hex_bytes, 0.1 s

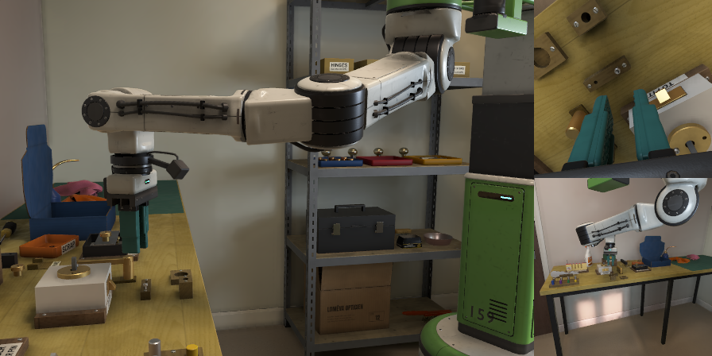R -224 222 806, 0 100 0, -16 0 -99, 22. Base. Camera 318, 0 13 99, 100 -1 0

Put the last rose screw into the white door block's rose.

80C7FB8758027FC721C2C800800800
